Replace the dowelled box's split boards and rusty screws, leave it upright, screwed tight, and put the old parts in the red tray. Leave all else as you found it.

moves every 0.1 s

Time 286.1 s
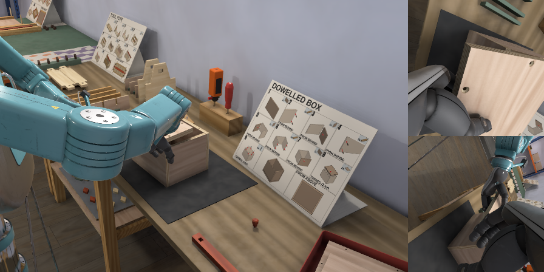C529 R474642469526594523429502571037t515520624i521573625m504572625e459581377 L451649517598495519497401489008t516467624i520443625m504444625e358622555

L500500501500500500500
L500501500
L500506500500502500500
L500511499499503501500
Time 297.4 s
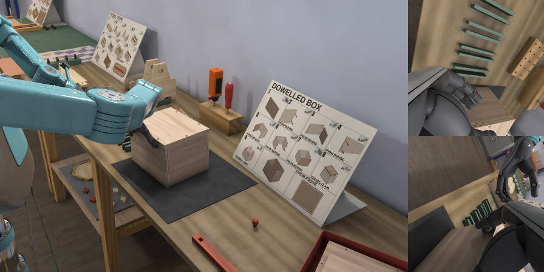C529 R454656517525594523429501571096t517488623i521603625m504606625e452592422 L425642556599496516497400491045t515484624i521423625m504423625e326584578

R501500502
R498500498t496502500
R494499495t496504501
R489496491t497505501e507491490
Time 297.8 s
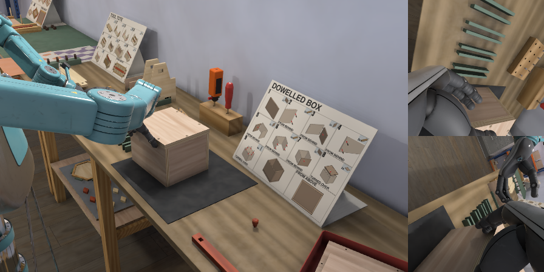C529 R453656516525594523430501571096t514489622i521603625m504606625e453592421 L425642557599496516497400491045t515484624i521423625m504423625e326584578

R487493489t500500501
R491495492t501498500
Rt502497500
hold
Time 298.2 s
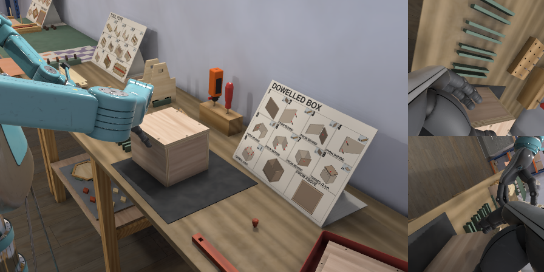C529 R449654513525594523430501571096t514489623i521603625m504606625e455589418 L425642556599496516497400491045t515484624i521423625m504423625e326584578

Rt501499500
hold
hold
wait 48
Le498502499
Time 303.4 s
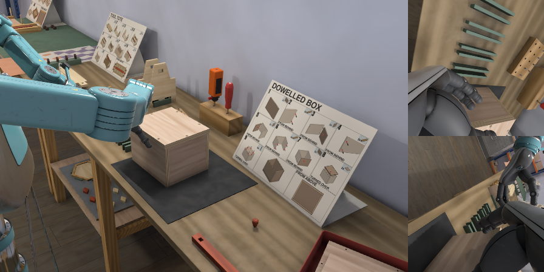C529 R449654513525594523430501571096t515488623i521604625m504606625e455589418 L425642557599496516497400491045t515484624i521423625m504423625e326584578

Le493506497
Le492509495
Le490511494
Le489513492
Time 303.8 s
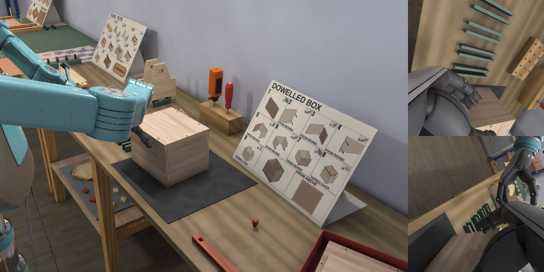C529 R449654513525594523430501571096t515488623i521604625m504606625e455589418 L425642557599496516497400491045t515484624i521423625m504423625e323588576

Le487514491
Le487516489
Le485519487
Le484522484
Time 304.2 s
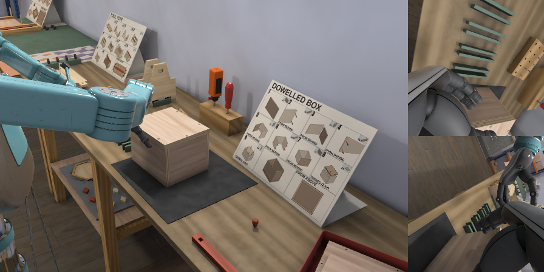C529 R449654513525594523430501571096t515488623i521604625m504606625e455589418 L425642557599496516497400491045t515484624i521423625m504423625e317594572

Le484525480
Le484526477
Le485527474
Le487528472
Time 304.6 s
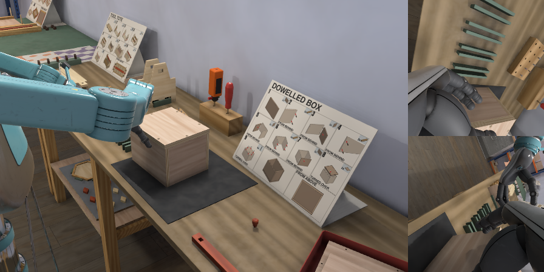C529 R449654513525594523430501571096t515488623i521604625m504606625e455589418 L425642557599496516497400491045t515484624i521423625m504423625e311605563

Le489529469
Le491529467
Le494529465
Le497528463
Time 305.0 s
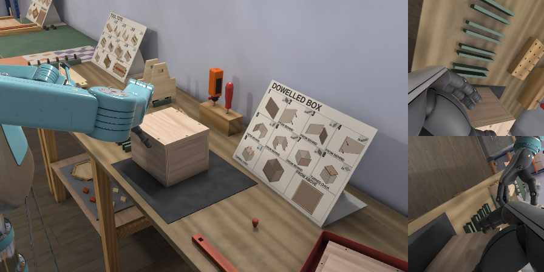C529 R449654513525594523430501571096t515488623i521604625m504606625e455589418 L424642557599496516497400491045t515484624i521423625m504423625e307617550

Le500527461
Le502521468
hold
hold
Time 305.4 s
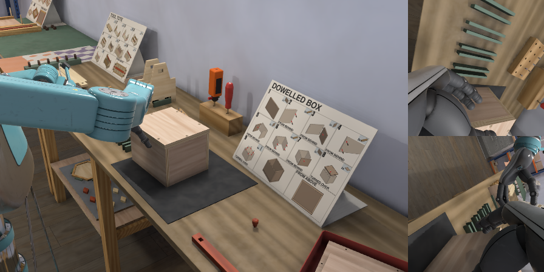C529 R449654513525594523430501571096t515488623i521604625m504606625e455589418 L424642556599496516497400491045t515484624i521423625m504423625e307625538

hold
hold
hold
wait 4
R506487487500506501500 L507495492488495500500e510504505
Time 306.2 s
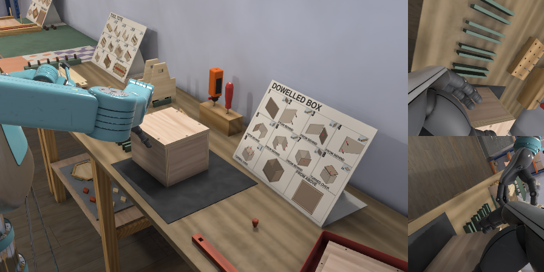C529 R449654513525594523430501571096t515488623i521604625m504606625e455589418 L425642556599496517497400493045t515484624i521423625m504423625e307625538

R512476474501513502500 L514491485476490499500e520505512
R518477464502517502500 L518488481471487499500e527506515
R518485460502519503500 L517489481470487500500e530511505
R519490458502520503500 L517488482470487500500
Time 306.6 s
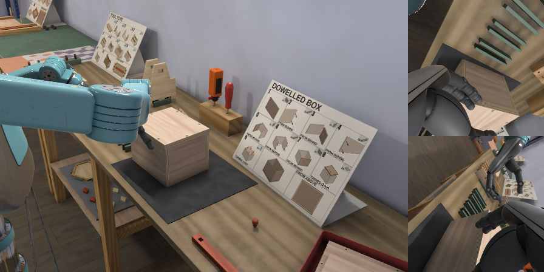C529 R456645497527594519450497587096t515488623i521604625m504606625e460581402 L431637549594506534494406533045t515484624i521423625m504423625e317628541

R519493458502520504500 L517488482470487499500
R519494458502520504500 L518490482471488499500
R519494458501520503500 L518491483471488499500e535517479
R519494458501520503500 L517492483470487500500e536515476
